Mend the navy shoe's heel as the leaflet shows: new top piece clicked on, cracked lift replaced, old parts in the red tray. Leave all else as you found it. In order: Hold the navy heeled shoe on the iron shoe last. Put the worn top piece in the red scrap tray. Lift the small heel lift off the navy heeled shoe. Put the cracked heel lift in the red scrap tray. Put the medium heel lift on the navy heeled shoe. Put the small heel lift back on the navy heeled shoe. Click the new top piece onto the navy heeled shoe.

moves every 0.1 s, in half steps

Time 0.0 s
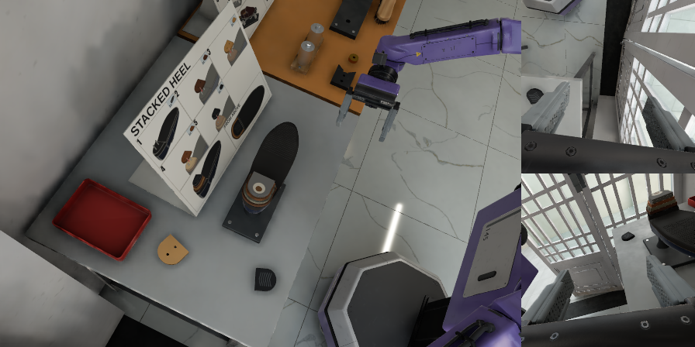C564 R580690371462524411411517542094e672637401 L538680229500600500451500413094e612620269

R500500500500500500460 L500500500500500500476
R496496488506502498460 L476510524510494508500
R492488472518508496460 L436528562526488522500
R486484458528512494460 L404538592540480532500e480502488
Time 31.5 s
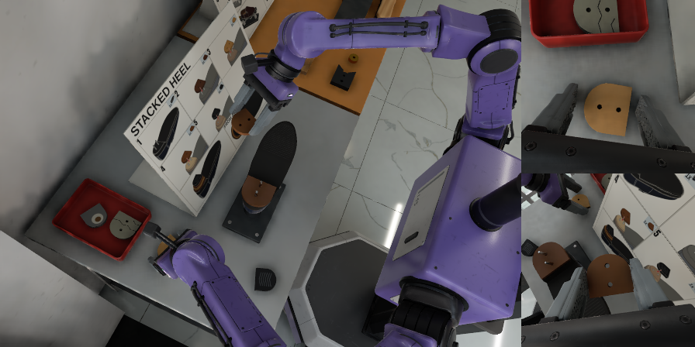C564 R512679365458584465435500576055e618622379 L473732310464588532566500575076e540650231

L500500500500500500460
L500500500500500500460
L500498500500500500490
L500498500500500500490
L500498500500500500490
L500500500
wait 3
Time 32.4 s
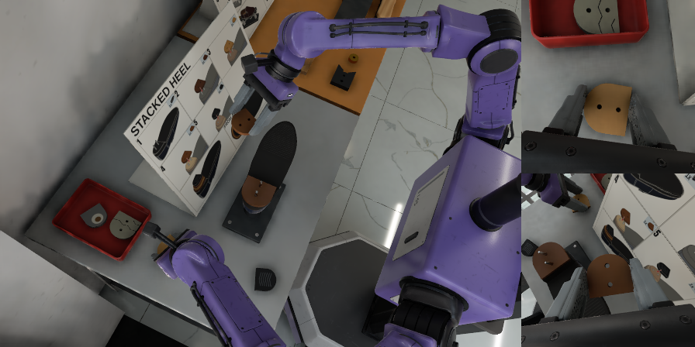C564 R512679365458584465435500576055e618622379 L473732310464588532566500575055e540650231

hold
L502486500
L504472500500498500500
L512452504500496500500
L522438507500494500500
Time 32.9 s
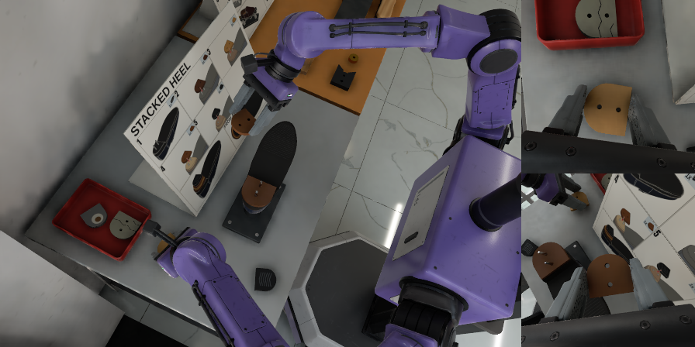C564 R511679365458584465435500576055e617622379 L474728310464588532566500575055e541648230

L534422511500492500500
L543412516498488500500
L553404520498486500500e544450504
L563402522498486500500
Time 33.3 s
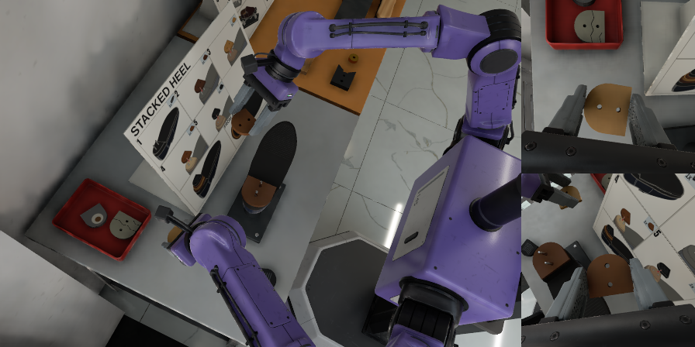C564 R511679365458584465435500576055e617622379 L481711312461587529560500580055e548641229

L573402527500486498500e538468495
L577406529500486498500e522488487
L583412529500486498500e508500488
L587418531500486500500e502502496
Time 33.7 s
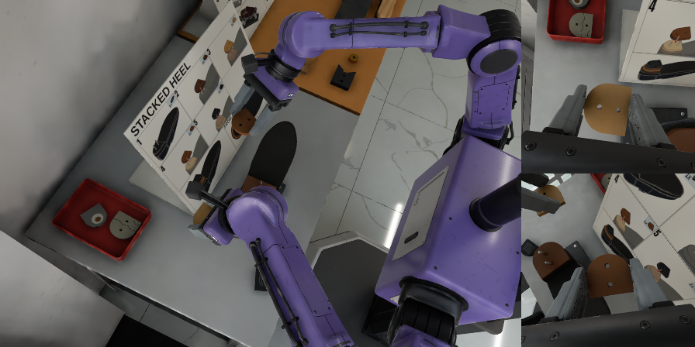C564 R512679365458584465435500576055e618622379 L496694317459588525553500585055e553637228

L593426535500486500500e498500506
L601440540500486500500e491498516
L607462542500486498500e483496525
L609488542500488498500e477498533
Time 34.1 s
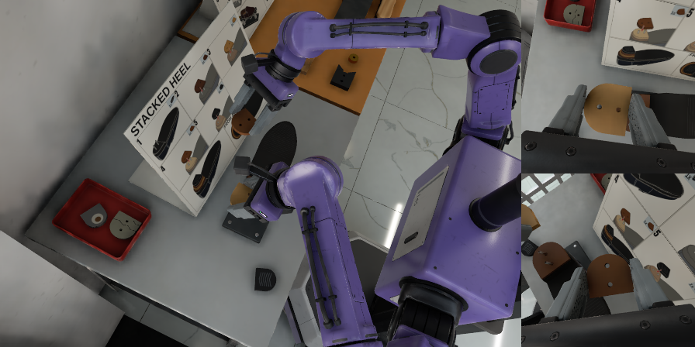C564 R512679365458584465435500576055e618622378 L514682324456587521544500590055e553637230

L595520539500488498500e481494537
L575542533500490498500e487492538
L545538520
L522518509
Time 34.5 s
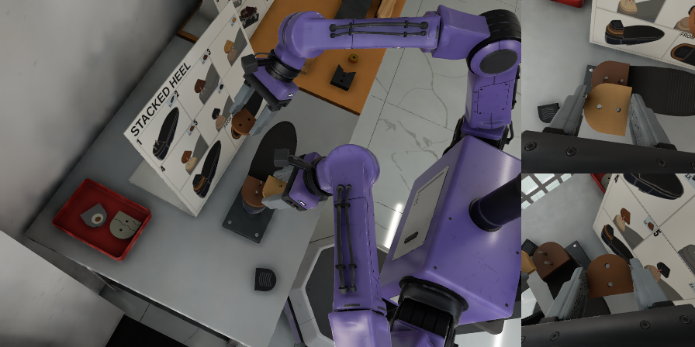C564 R512679365458584465435500576055e618622378 L528686330455588518539500592055e550635236

hold
L500500500500500500500
L500500500
L496500502
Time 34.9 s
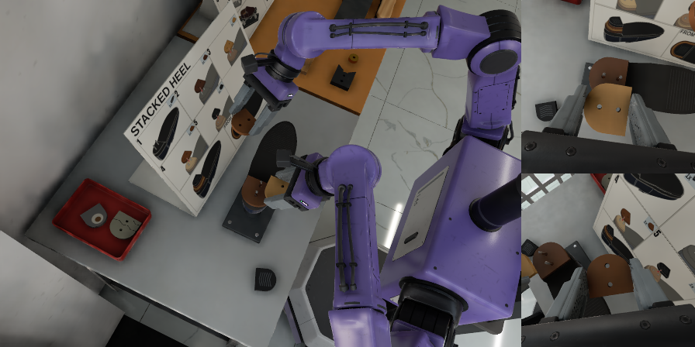C564 R512679364458584465435500576055e618622378 L529687330456588518538500592055e550635237

L478492509500498500500
L457488517
L449494520
L453506518
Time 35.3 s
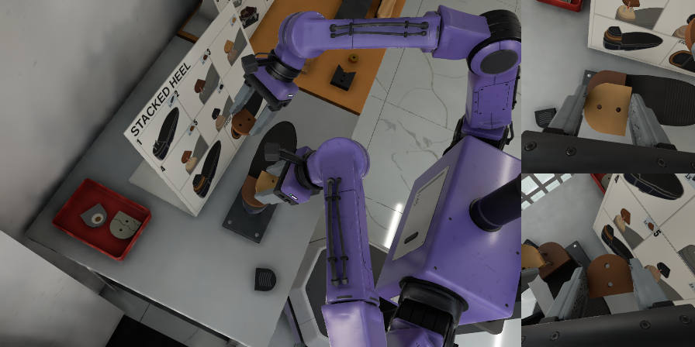C564 R512679365458584465435500576055e618622378 L524686332456588518537500593055e549635239

L470516513
L484520505
L494518502
L498512500
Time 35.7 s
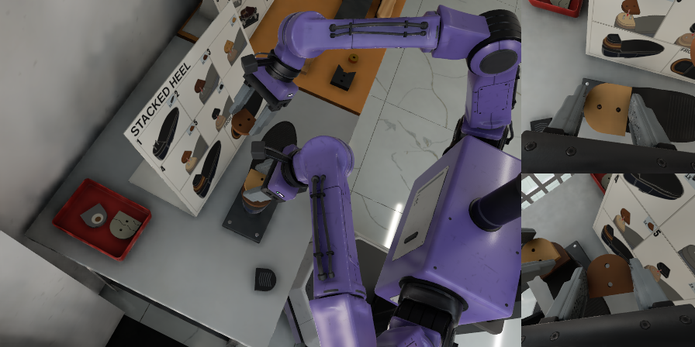C564 R512679365458584465435500576055e618622378 L519689334456588518537500593055e547636241

L500508500
L500508500
L500510500
L502510500
